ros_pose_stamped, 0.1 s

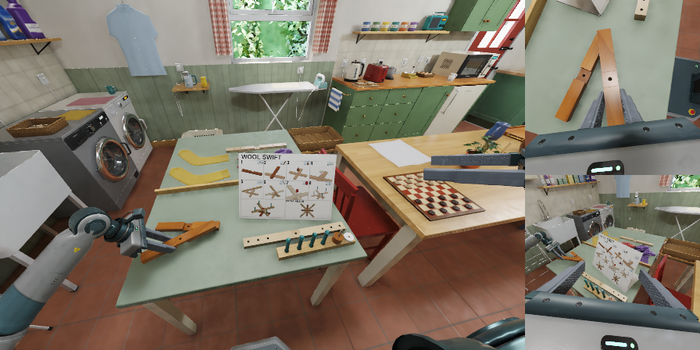R 384 -464 434, 71 55 -44, 52 -83 -21, 128. L 525 271 60, 17 -43 -89, -93 -37 0, 35. Base. Head -10 40. Camera 137 -15 681, 75 -13 -65, -17 -98 0
right_pose: {position: {x: 0.3843, y: -0.4636, z: 0.4345}, orientation: {x: -0.830, y: -0.181, z: -0.476, w: 0.229}}
right_gripper: {position: 0.1280}
left_pose: {position: {x: 0.5246, y: 0.2707, z: 0.0597}, orientation: {x: 0.805, y: -0.544, z: 0.196, w: 0.133}}
left_gripper: {position: 0.0354}
base: {forward: 0.0000, left: 0.0000, turn_left: 0.000}
head: {pan: -0.174, tilt: 0.699}

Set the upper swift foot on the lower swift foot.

right_pose: {position: {x: 0.3842, y: -0.4637, z: 0.4345}, orientation: {x: -0.829, y: -0.181, z: -0.477, w: 0.229}}
left_pose: {position: {x: 0.5402, y: 0.2607, z: 0.0629}, orientation: {x: 0.861, y: -0.450, z: 0.211, w: 0.109}}
left_gripper: {position: 0.0254}
head: {pan: -0.175, tilt: 0.698}
